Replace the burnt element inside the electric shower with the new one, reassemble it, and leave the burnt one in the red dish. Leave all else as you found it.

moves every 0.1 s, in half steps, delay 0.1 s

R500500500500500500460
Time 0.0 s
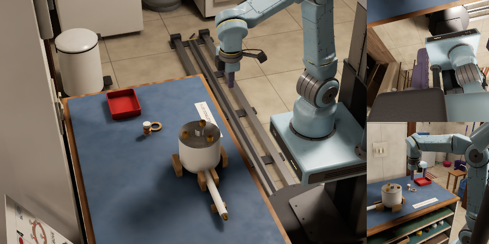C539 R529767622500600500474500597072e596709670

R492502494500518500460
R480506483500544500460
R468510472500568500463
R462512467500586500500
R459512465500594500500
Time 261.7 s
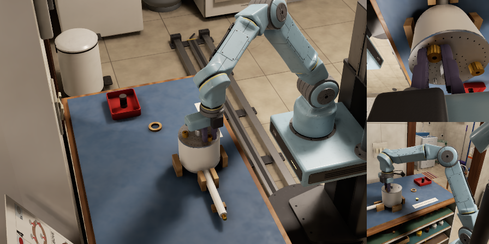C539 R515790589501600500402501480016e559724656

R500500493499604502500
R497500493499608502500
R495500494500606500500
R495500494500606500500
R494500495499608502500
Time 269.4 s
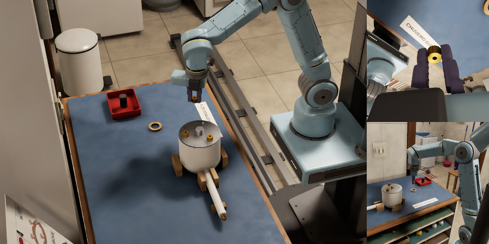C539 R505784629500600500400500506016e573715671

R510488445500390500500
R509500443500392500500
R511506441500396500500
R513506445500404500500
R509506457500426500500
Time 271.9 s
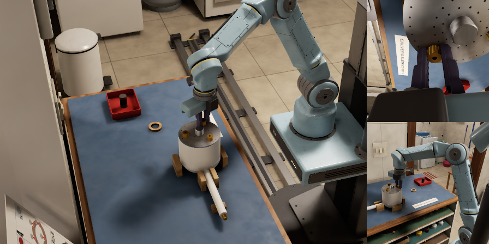C539 R510789607500600500411500454016e567718663

R499502494500604500500
R498502496500604500500
R496500495500602500500
R495500496500602500500
R495500496500604500500
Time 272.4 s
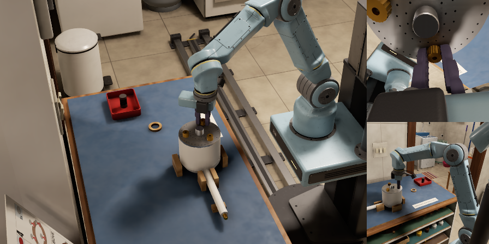C539 R510789605500600500412500547016e569718659

R494500498500604500500
R494500498500606500500
R493500500500606500500
R493500500501608498500
R492500501501608498500
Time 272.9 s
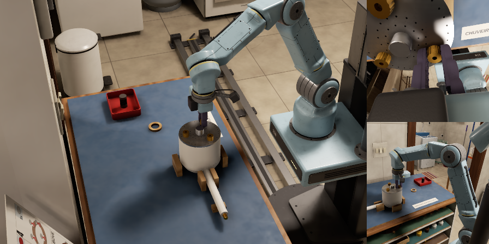C539 R508789605500600499492501600016e571719654

R493500503500606500500
R495500504500606500500
R495500504500606500500
R496500505500606500500
R497500508500608500500e506498495
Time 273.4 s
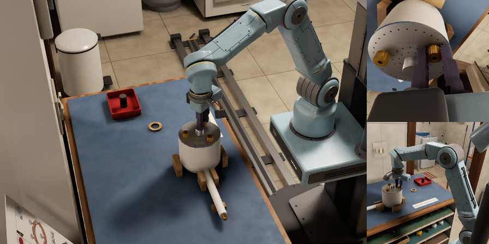C539 R507789605500600500580500560016e573719650

R498500506499608502500e505498496
R498500506499608502500
R501500506499606502500
R501502506500590500510
R500500503500550500500
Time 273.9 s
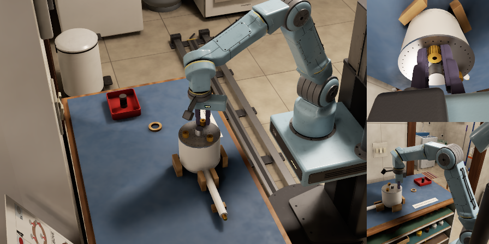C539 R507789607500600500594500465016e575719648

hold
hold
R498500499500482500500
R494500498500444500500
R491500496500410500500
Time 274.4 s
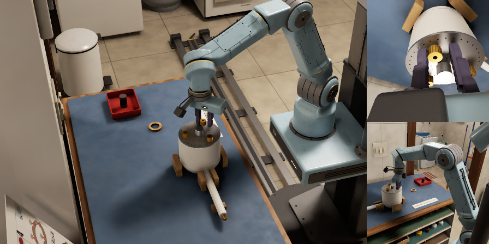C539 R506789607500600500593500462027e574719649

R493500493500396500500
R499500487500392500500
R504500488500392500500
R505502489500390500500
R507502493500390500500
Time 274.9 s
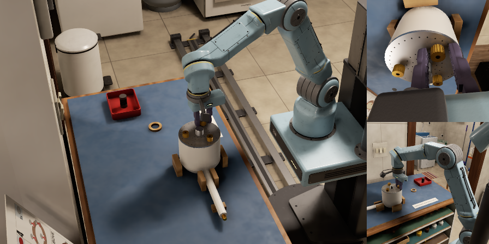C539 R506789605500600500583500556027e571720651

R510500493500392500500
R511498495500392500500
R511500495500392500500
R510500500502392501500
R512500501502394501500
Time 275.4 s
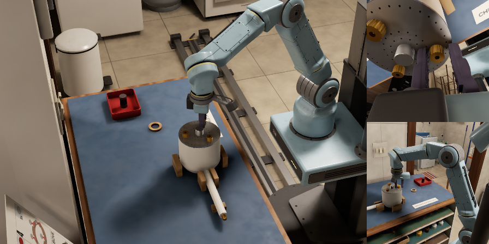C539 R508789603500600500495500600027e569719655

R512500504500394500500
R510500507500396500500
R507500510500396500500
R507500510500398500500
R505500511500396500500
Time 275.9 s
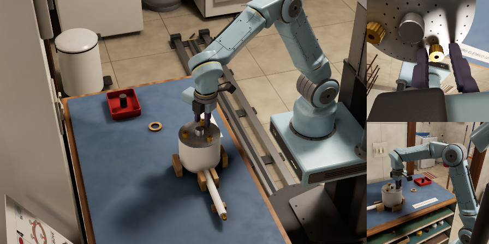C539 R511789605500600500414500551027e569718660

R502500511500396500500
R500500510500396500500
R497500510500398500500
R497500510500398500500
R493502507500398500500
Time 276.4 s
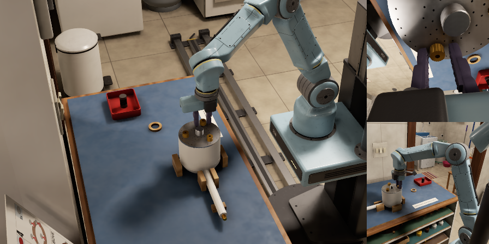C539 R511789608500600500410500457027e567718664

R489500502500398500473
R490500500500424500500
R496500499500464500500
hold
hold
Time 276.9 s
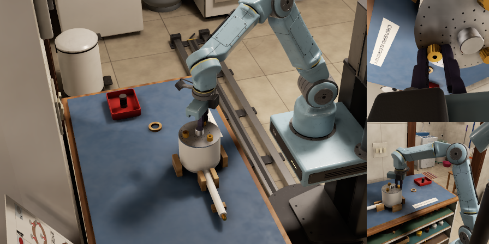C539 R509789608500600500454500411017e564719666

hold
hold
hold
R501500498500544500500
R505500496500586500500
